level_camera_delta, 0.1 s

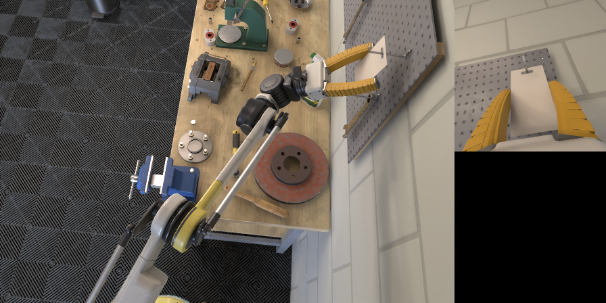R 357 742 544, 81 -58 -8, -9 1 -100, 78. Camera 2350, 1 92 40, 100 -1 0

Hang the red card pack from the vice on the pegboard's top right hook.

R500500500500500500531
